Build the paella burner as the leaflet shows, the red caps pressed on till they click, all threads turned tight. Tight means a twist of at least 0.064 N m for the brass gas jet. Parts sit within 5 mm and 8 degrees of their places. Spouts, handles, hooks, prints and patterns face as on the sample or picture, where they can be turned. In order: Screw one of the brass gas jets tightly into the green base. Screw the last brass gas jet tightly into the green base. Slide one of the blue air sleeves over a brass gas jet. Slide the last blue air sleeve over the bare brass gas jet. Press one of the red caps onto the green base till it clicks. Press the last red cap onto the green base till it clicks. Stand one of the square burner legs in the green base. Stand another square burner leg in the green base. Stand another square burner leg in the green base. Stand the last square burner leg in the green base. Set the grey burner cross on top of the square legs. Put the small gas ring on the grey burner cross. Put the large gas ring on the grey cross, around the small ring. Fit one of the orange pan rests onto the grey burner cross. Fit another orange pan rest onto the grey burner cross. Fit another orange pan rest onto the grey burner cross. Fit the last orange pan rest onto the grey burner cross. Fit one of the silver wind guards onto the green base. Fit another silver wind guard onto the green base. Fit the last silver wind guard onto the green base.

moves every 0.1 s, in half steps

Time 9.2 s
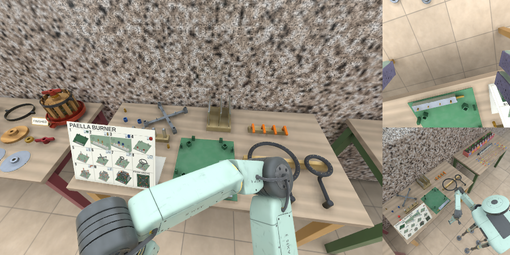C546 R472628266500600500409500541120e547600304

hold
E509507
E529524
E548539
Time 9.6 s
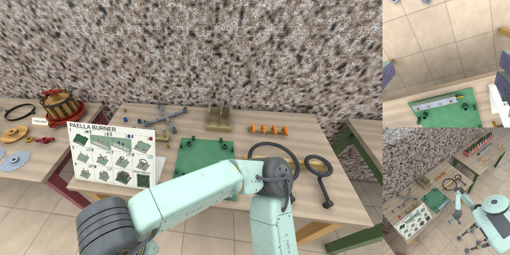C546 R472628266500600500409500541120e547600304

E551542
hold
hold
hold
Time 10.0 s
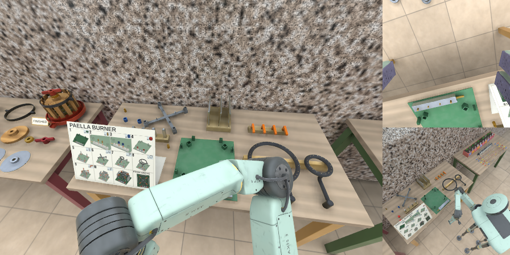C546 R472628266500600500409500541120e547600304

hold
hold
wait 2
R509500505500496500500
R525500513500490500500
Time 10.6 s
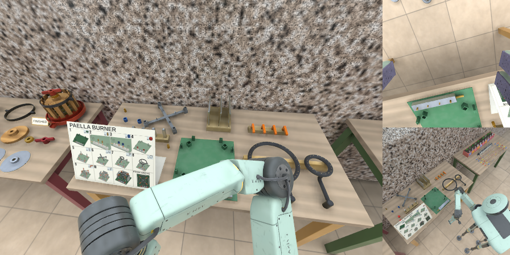C546 R473628266500600500408500540120e547601304

R547500526500482500500
R566500537500476500500
R581500545500470500500e587526501
R591500548500466498500e616504478
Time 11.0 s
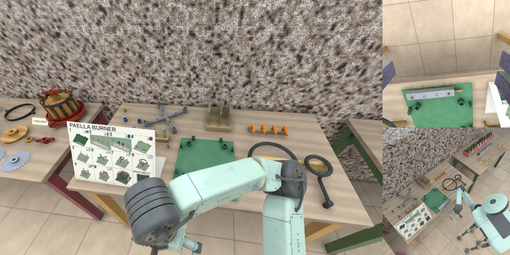C546 R486628274499600500403499524120e560607307

R595500548500464498500e624498463
R595500548500464498500e618502456
R594500552500464498500e613504448
R594500550500464498500e606504441
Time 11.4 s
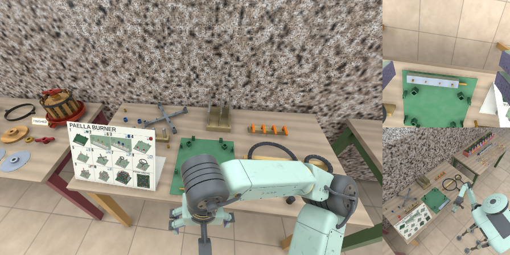C546 R508628285500600500400500494120e585608298

R592500550500464498500e597506438
R594498550500464498500e586510438
R596500552500464500500e581512434
R594500550500464500500e574502425
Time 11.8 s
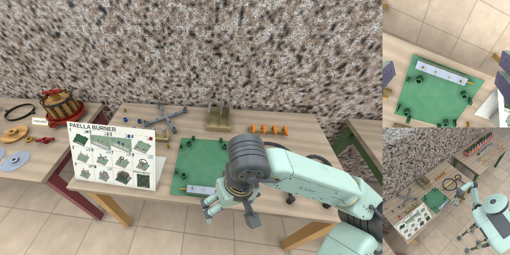C546 R529628296499600499405499468120e605611284

R590500550502464498500e560494425
R589500547502464498500e549494430
R575500542502470498500e535494444
R562500534500476498500e524494457
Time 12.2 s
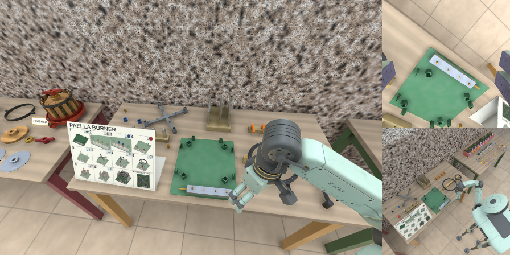C546 R546628305499600500415499447120e616610270

R541498523500484498500e514494471
R526500515500490498500e508496483
R511500507e503496492
hold
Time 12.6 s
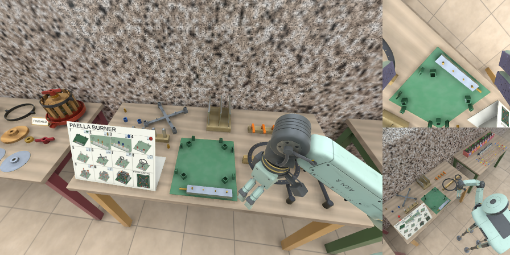C546 R551628308500600499419500442120e618610266

R500500500502500500500
hold
hold
B506503504
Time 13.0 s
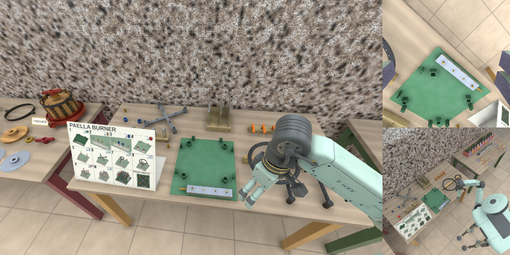C546 R551628308500600500419500442120e618610265

B515508510
B527513517
B537518524
B546523529
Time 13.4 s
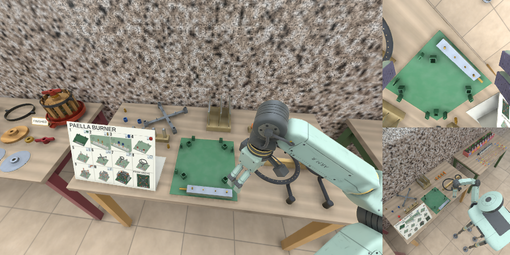C546 R543628323500600500422500437120e613610281

B552527534
B556529537
B558531538
B557530537
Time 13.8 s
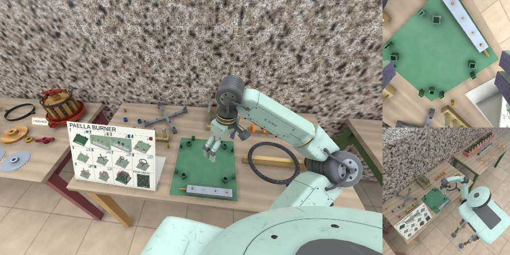C546 R524628352500600500430500429120e599610316

B555529536
B551526534
B545523530
B537519525
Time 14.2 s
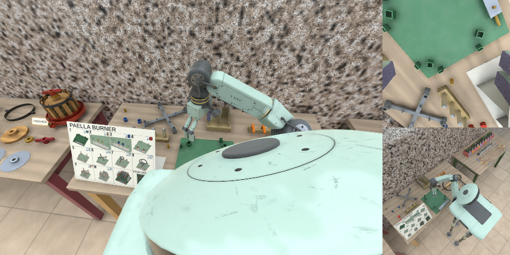C546 R507628373500600500436500423120e583610348

B528514518
B517508511
hold
R501498498
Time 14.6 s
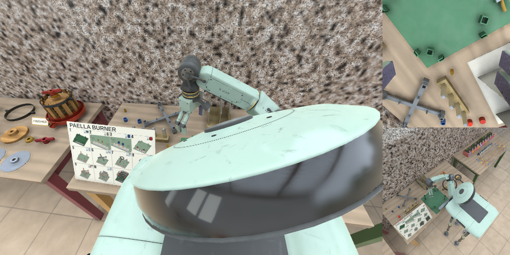C546 R499628381500600500439500421120e576610360

hold
hold
hold
hold
hold
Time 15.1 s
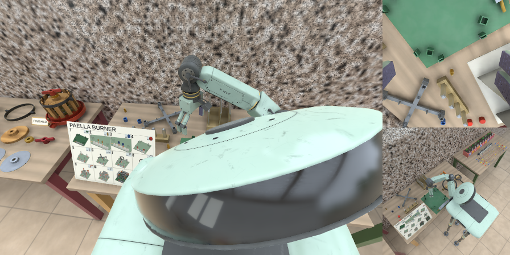C546 R500628381500600500439500421120e576610359

R500494500
R500482500e500482500
R500470500e500468500
R500470500e502466501
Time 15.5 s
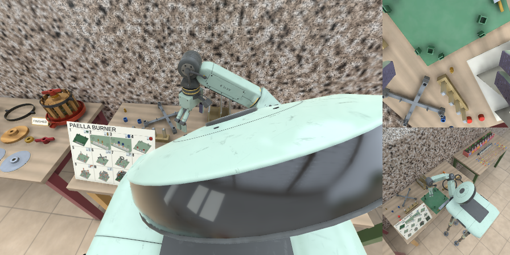C546 R500623381500600500439500421120e576606359

R500482500
hold
hold
hold
hold
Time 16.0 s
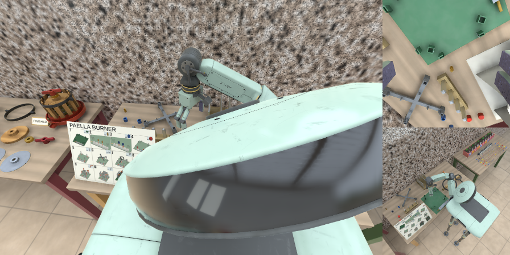C546 R500622381500600500439500421120e576604359

E490501
E465501
E433500
E406500
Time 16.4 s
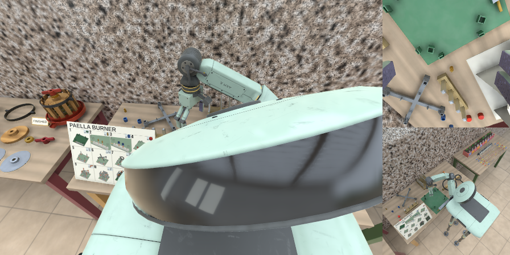C546 R500622381500600500439500421120e576604359

E396500
E409500
E439500
hold
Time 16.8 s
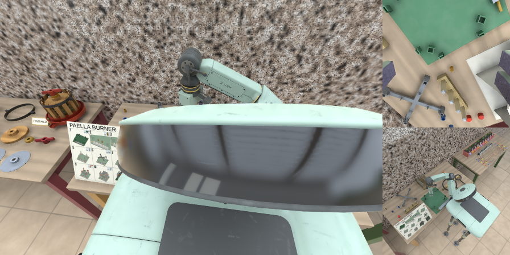C546 R500622381500600500439500421120e576604359

hold
hold
hold
hold
hold
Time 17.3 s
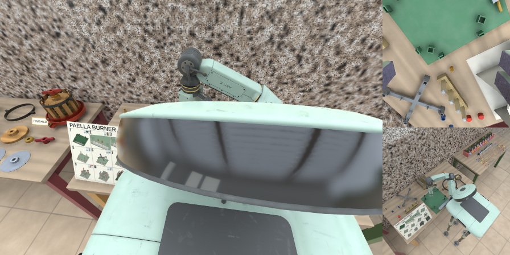C546 R500622381500600500439500421120e576604359

R493512505500502500460
R483528508500504500460
R470552516500506500460
R457572524500510500460
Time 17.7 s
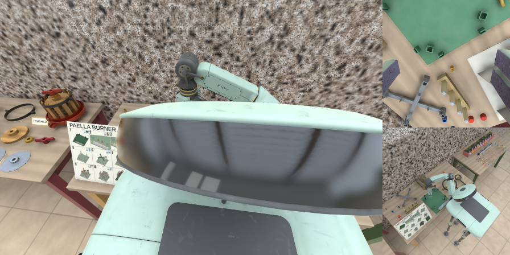C546 R496628383500600500437500422108e575606362

R449584529500512500460e480518529
R449584527500512500460
R449586527500512502460
R447586529502512502460
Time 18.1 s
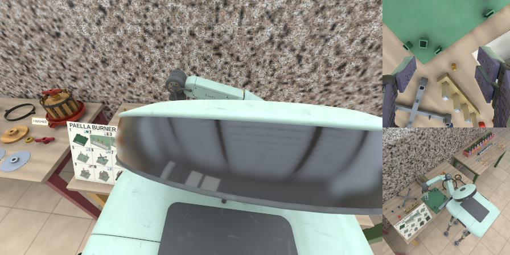C546 R485646389500600499430500428072e569610369

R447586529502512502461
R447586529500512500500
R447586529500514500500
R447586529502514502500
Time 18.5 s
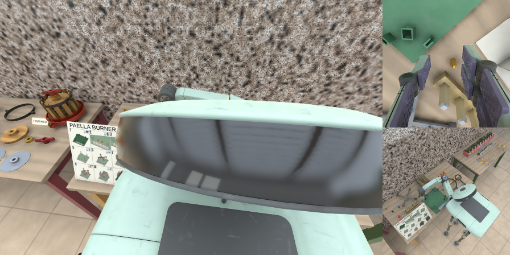C546 R474664395501600499424500435036e561616376

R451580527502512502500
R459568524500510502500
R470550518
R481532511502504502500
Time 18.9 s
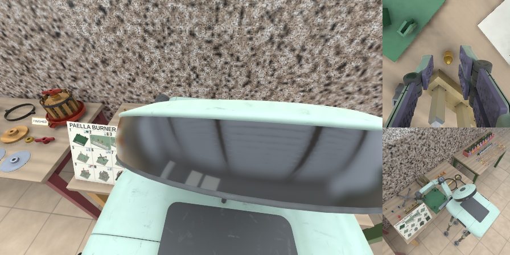C546 R466678400500600499420500440033e554623382

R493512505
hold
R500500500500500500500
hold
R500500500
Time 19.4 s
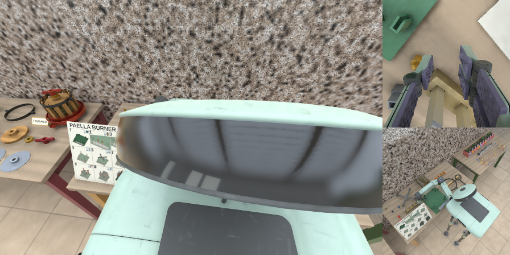C546 R465681400500600500419500441033e553623382

R505498505500496500500
R512498513500490500500
R521500523500482500500
R528500531500476500500
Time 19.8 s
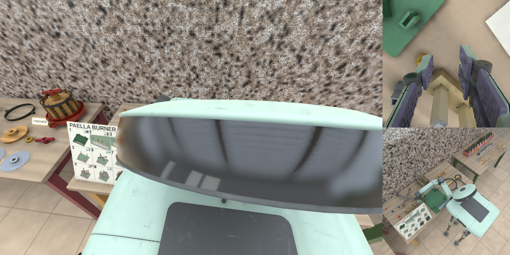C546 R467680403500600500423500436033e554624382

R531498534500474500500
R528498531500476500500
R519500522500482500500
R512500515500490500500
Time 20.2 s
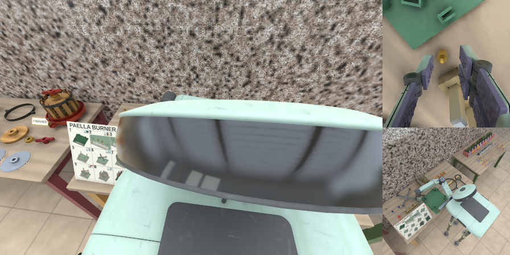C546 R473680409500600500435500424033e558625380

hold
hold
hold
R500500500
R500502500
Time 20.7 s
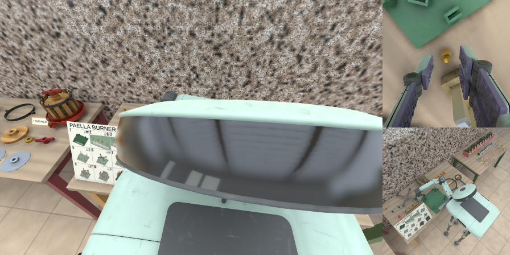C546 R473680410500600500437500423033e558625380

R498512502
R496524503
R498538502
R500548500500500500467
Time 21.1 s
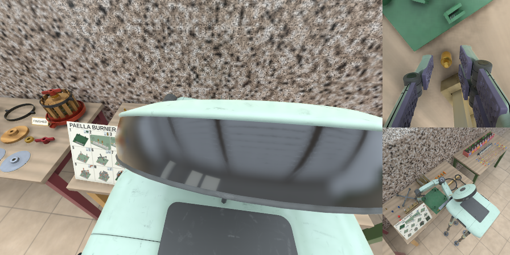C546 R473686410500600500437500423033e558628381

R500542500
R500526500
R500510500
R500504500
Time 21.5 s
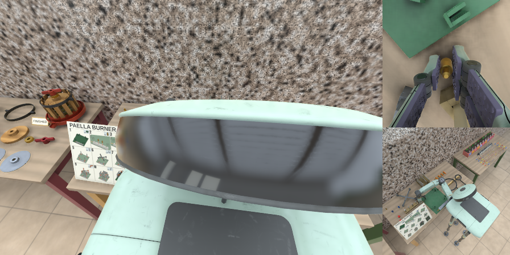C546 R473691410500600500437500423015e558631381

hold
hold
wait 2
R500488500
R499470496
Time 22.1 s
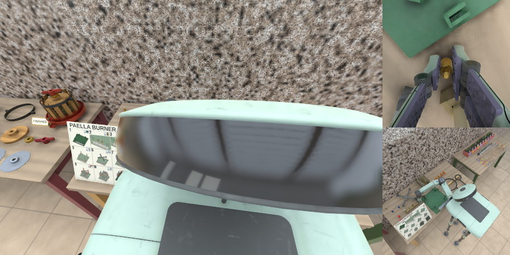C546 R473690410500600500437500423015e558630381

R504446481
R509430460
R515422444
R514426438
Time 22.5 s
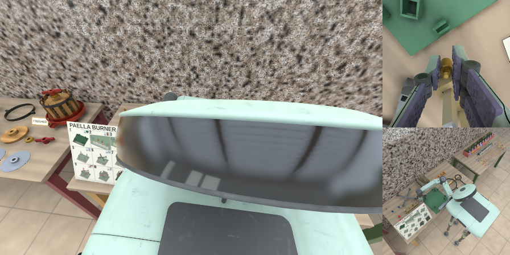C546 R474677403500600501437500423015e561623378

R511446450
R508466469
R504484485
hold
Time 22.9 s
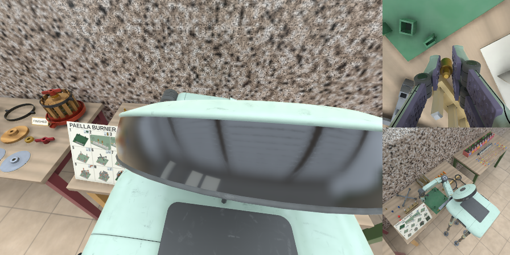C546 R476669396500600500437500423015e564619376

hold
hold
B498498500
B494494500
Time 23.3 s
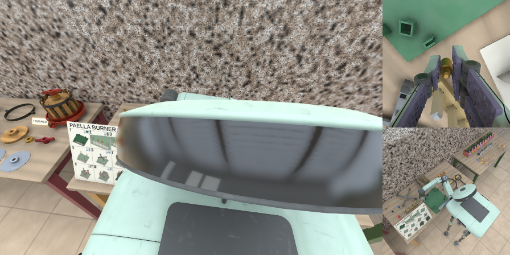C546 R477669395500600500437500423015e564619375

B488488500
B481481500
B475475500
B470470500
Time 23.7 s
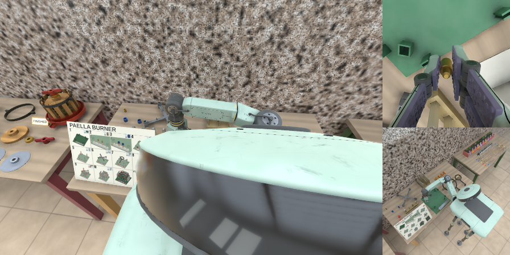C546 R484669386500600500437500423015e570619367

B465466499
B462462499
B460460500
B459459500
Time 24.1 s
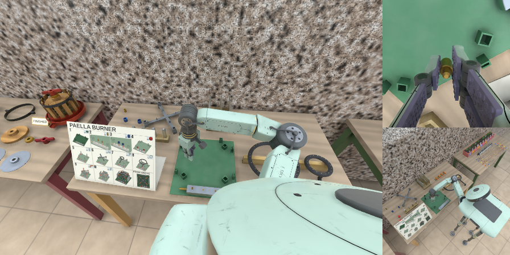C546 R498668367500600500436500423015e584619350

R498502500 B458458500
B459459499
B461461500
B463463500
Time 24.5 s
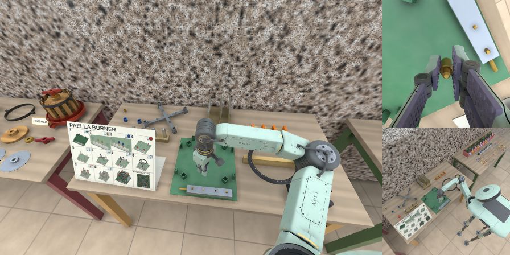C546 R511669350500600500436500423015e599619330

B466466500
B470470499
B476476500
B482482500
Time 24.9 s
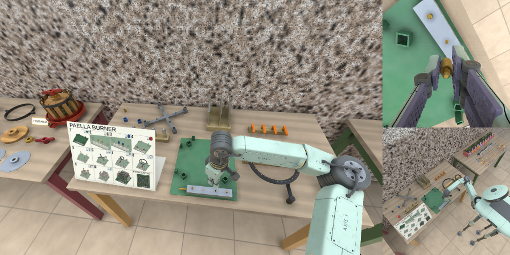C546 R523668334500600500436500423015e610619315

B488488500
hold
hold
hold
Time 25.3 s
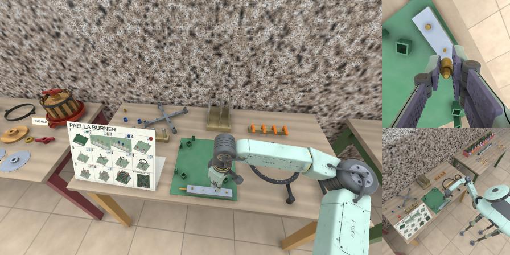C546 R525669332500600500436500423015e612619312

hold
hold
hold
hold
R500510500
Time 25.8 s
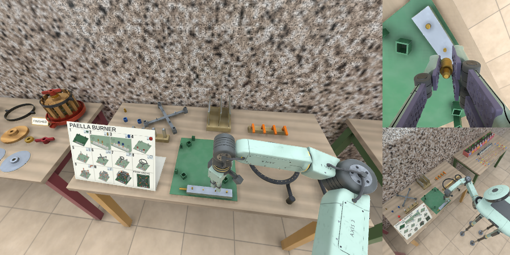C546 R525669332500600500436500423015e612619312

R500520502
R501536504
R501544504
R500538502500498500500
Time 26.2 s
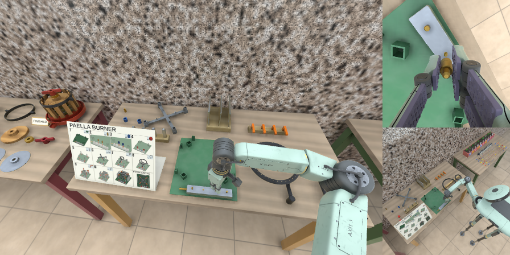C546 R525675332500600500436500423015e613622312

R500522502
R500510500
hold
hold
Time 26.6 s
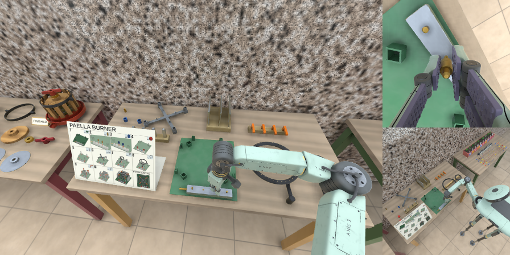C546 R525679333500600500437500422015e613624313

hold
R500510500
R500520500
R500522500
R500518500502506502500
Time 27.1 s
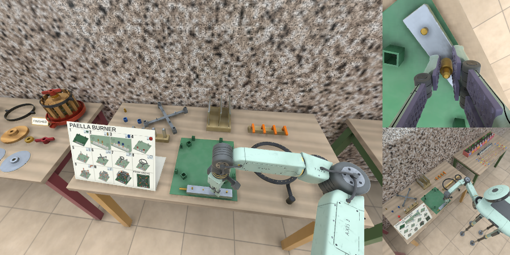C546 R525682333500600500437500422015e613625313

R500510500502538502500
R498502498500572500500
R498502498498590500500
R496502499498592500500
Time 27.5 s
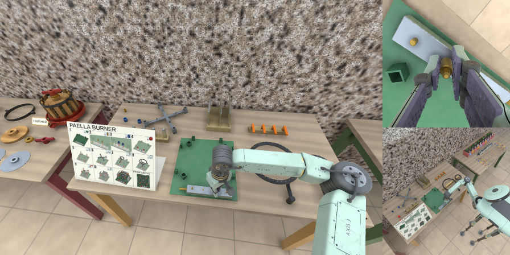C546 R525683332500600500410500457015e613623313

R496502499500592500500
R496502501500592500500
R496502501500592500500
R496502501500592500500
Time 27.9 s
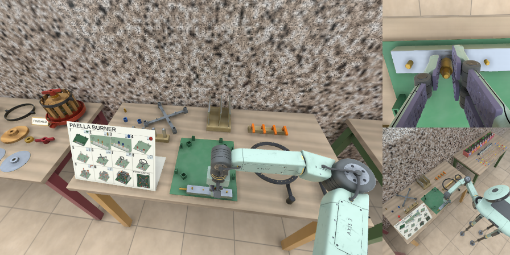C546 R524683332500600500403500523015e612619312

R496502503500592500500
R496502503500592500500
R497502505500594502500
R497502505500592502500
